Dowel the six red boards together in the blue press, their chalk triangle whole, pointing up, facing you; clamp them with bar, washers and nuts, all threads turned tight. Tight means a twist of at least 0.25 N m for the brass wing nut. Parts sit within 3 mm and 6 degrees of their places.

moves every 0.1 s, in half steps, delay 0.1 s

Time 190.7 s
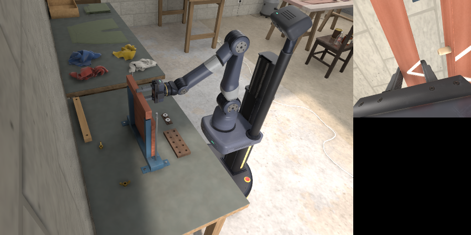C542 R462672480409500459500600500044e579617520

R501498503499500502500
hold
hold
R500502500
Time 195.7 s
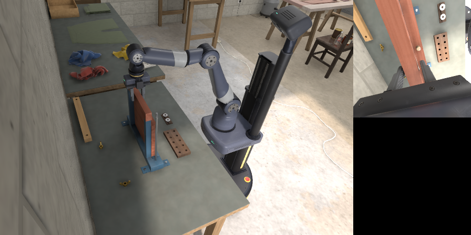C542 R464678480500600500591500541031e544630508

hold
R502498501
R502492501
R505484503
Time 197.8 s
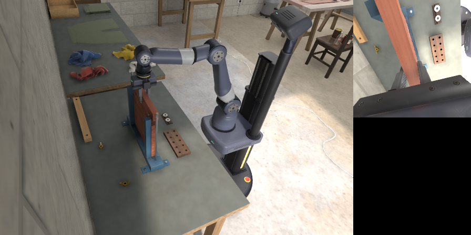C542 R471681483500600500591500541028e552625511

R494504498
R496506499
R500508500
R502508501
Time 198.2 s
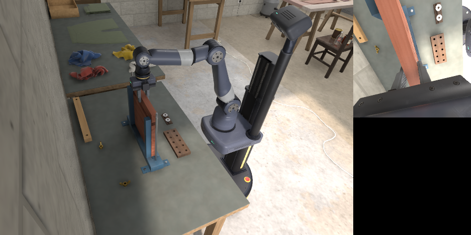C542 R470683483500600500591500541028e551626510

R502508501
R502508501
R502510501
R499508502
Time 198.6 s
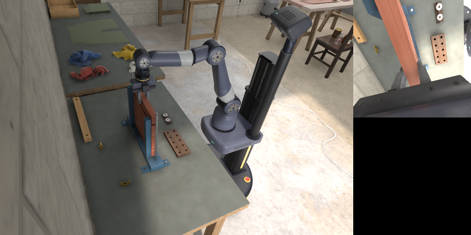C542 R470685482500600500591500541028e551626510

R501508503
R502508501
R502506501
R500502500
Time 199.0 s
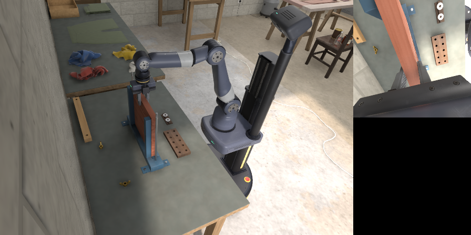C542 R470687483500600500591500541028e551626510

R502500501
hold
hold
R502502501500500500514
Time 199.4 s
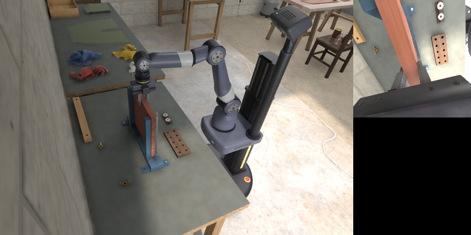C542 R470687483500600500591500541028e551626510

hold
hold
hold
hold
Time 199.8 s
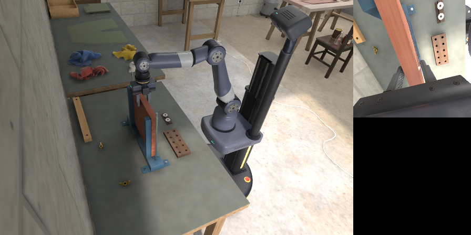C542 R470688482500600500591500541042e551626510

hold
R501496503
R501488503e500490500
R500476500e500476500
R500464500e500464500
R502456501e500458500
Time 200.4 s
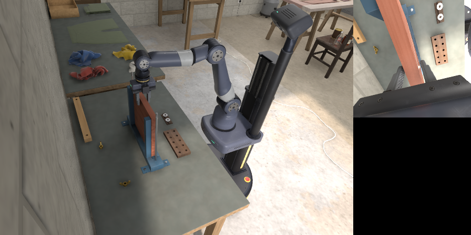C542 R470684482500600500591500541042e551621510

R502448501e500456500
R502446501e500456500
R502450501e500458500
R501458503e500460500
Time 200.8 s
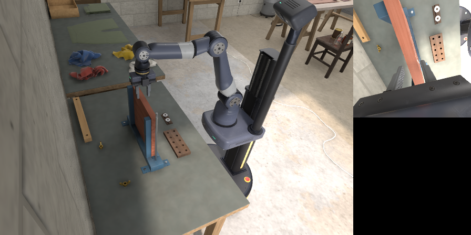C542 R470673482500600500591500541042e551612510

R501460503e500460500
R502460501e500460500
R502460501e500460500
R502458501e500460500
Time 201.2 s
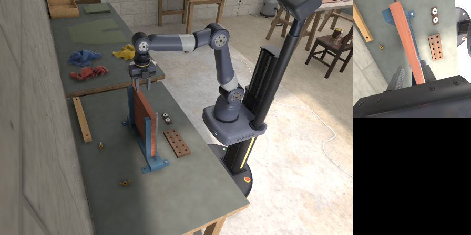C542 R470664482500600500591500541042e551603510

R502458501e500460500
R502460501e500458500
R502458501e500458500
R502458501e500458500
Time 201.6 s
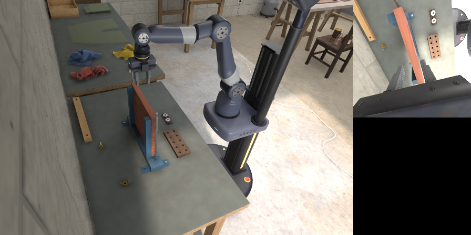C542 R470656482500600500591500541042e551594510

R501456503e500458500
R501456503e500458500
R502456501e500458500
R502462501e500460500
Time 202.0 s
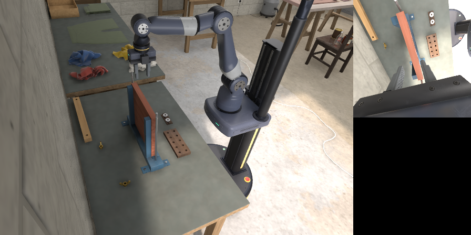C542 R470646483500600500591500541042e551585510

R502468501e500458500
R502480501e500468500
hold
hold
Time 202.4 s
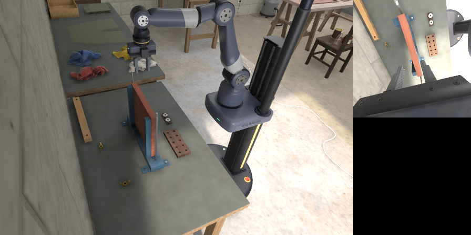C542 R470641482500600500591500541042e551579510

hold
hold
hold
B503499500
B512497500
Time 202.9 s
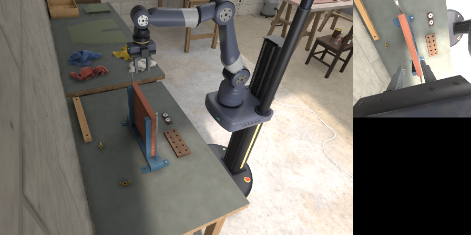C542 R470641482500600500591500541042e550579510

B524495500
B537492500
B547490500
B554488500
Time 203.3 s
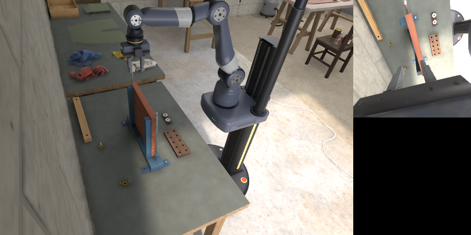C542 R458641480500600500591500541042e536579507

B559487499
B562486499
B561487500
B558487500
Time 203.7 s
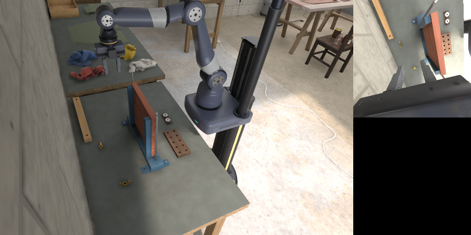C542 R432641475500600500591500541042e510579502

B551489500
B541491500
B532493500
R503498502 B519496500
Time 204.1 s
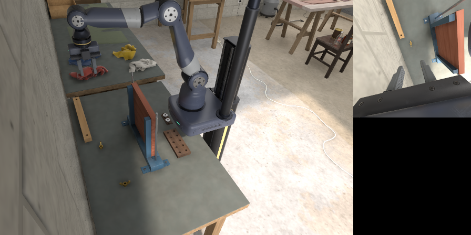C542 R411641470500600500591500541042e491579498

hold
hold
hold
hold
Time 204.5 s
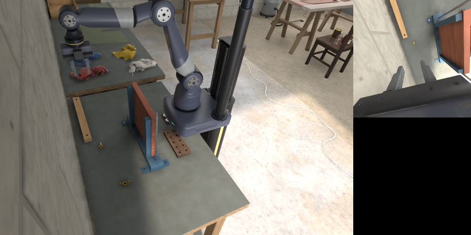C542 R409640470500600500591500541042e489579497

R493512507500500500514
R488528518501500498500
R476554532501500496500
R467576543501498496500
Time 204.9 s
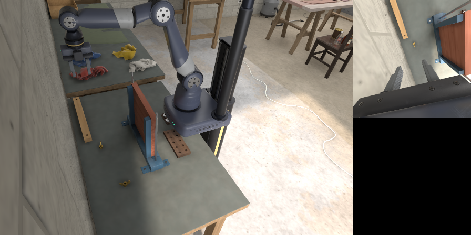C542 R406645472501600500591499541056e486580498

R461592553501498496500
R460598557499498497500
R461604560499498497500
R461604560
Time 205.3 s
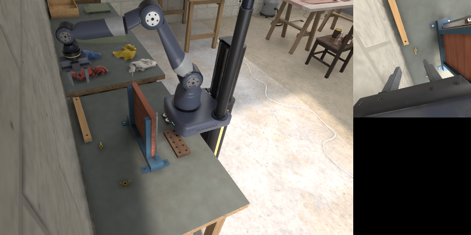C542 R397666484505600500591496542056e475587500

R462604561498498499500
R465604561
R467604562
R468604563
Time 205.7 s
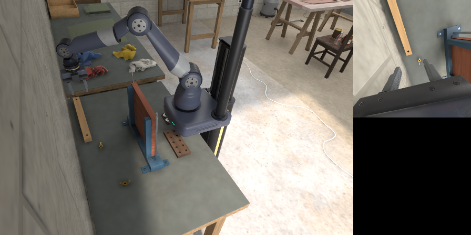C542 R389689497506600499590495543056e462597505

R470604564499498502500
R471604562498498503500
R471604562
R469606561499500504500
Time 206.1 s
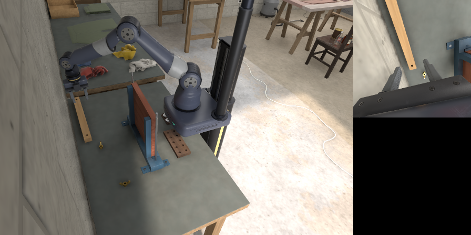C542 R382713511505600498590496544056e451611512

R466606556501500506500
R464606548501502506500
R464596534503502507500
R468576520
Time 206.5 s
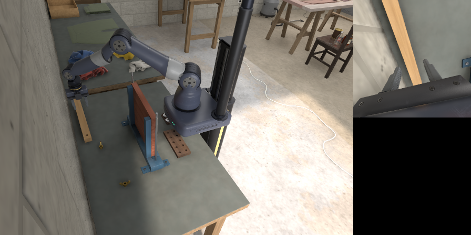C542 R375736522503600498590498543056e442629517

R480554508502500504500
R494532501
R501510498
hold
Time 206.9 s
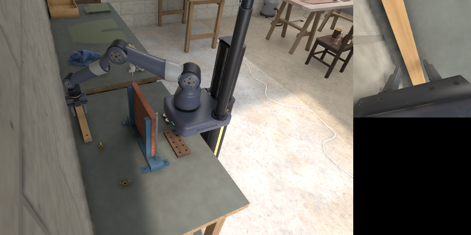C542 R371747524501600500590500543056e439637518

hold
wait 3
R504498498
hold
hold
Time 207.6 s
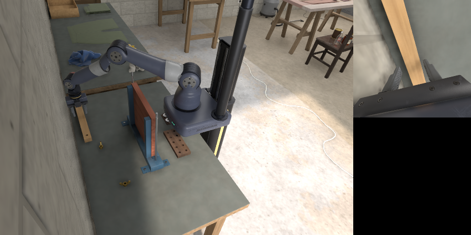C542 R371747523500600500590500543056e439637517

hold
R502502501
R501508503
R504518505
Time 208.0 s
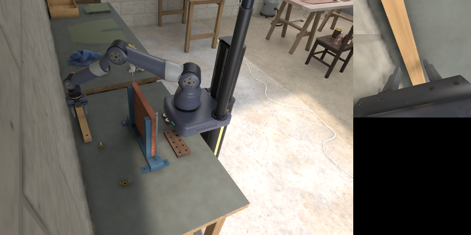C542 R371748523500600500590500543056e439637518

R507528504
R503534502
R502536501
R502528501
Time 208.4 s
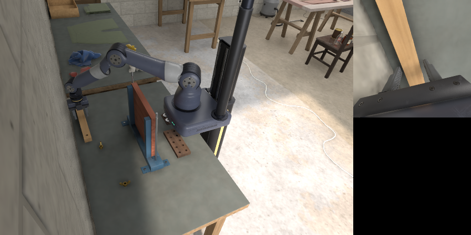C542 R372755524500600500590500543056e438643518

R502516501
hold
R501500498
hold
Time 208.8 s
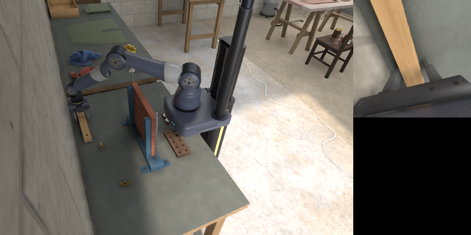C542 R372757524500600500590500543056e438644518

hold
R502498501500500500460
R502498501500500500460
R502498501500500500460
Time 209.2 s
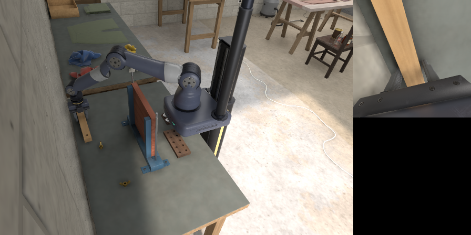C542 R372757524500600500590500543041e438645518

R502498501500500500460
hold
R503490499
R503480499
R500458500
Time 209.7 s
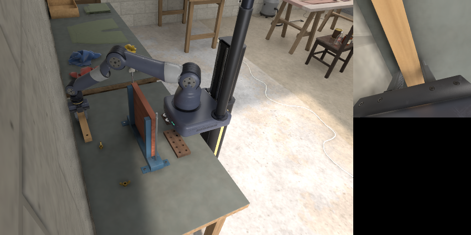C542 R372756524501600500590500543040e438643518

R506440499
R523422491500502500500
R541412481501502498500
R562406471501502496500
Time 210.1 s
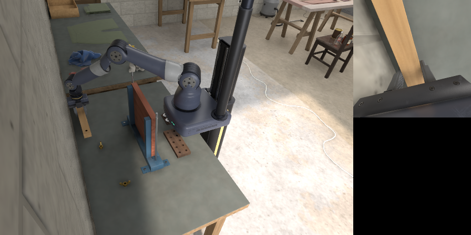C542 R375743523500600500591500542040e442628517

R576406464500500493500
R584404459502500494500
R584406459502500494500
R587408459
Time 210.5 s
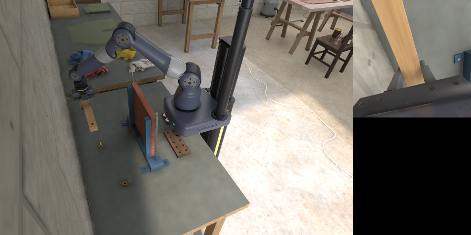C542 R390723515504600501591496542040e455605512

R587410459501502496500
R588410457
R587412459
R591410459501500498500
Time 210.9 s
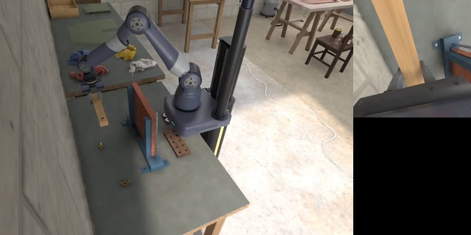C542 R408704506506600501591494541040e473588507

R593410460
R590416461
R590416461500500500500
R595416461
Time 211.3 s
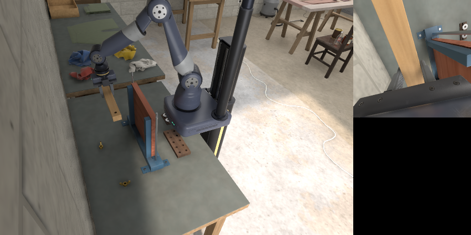C542 R428686497506600502591494541040e496575505

R596418463501500503500
R596422463499500504500
R598426464498500503500
R600438468496500502500
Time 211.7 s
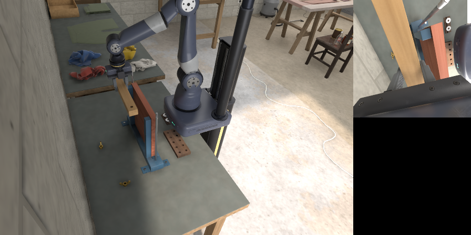C542 R448669489503600502591497541040e522570509

R602450471496500502500
R585476479498498503500
R561498487
R533510493
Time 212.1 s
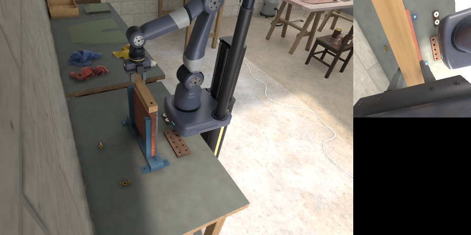C542 R468661483500600500591500541040e541571517

R509512497498500499500
R498508499
hold
hold
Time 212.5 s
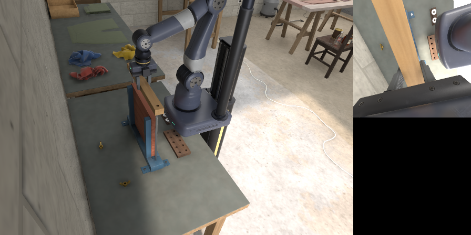C542 R471663482500600500591500541040e541571517

hold
hold
hold
R498500503
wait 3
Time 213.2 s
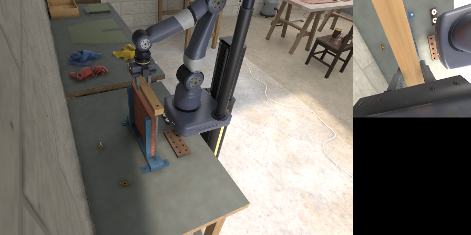C542 R470663483500600500591500541040e541571517

hold
R498500499
R498504499
R497508501
R497510501
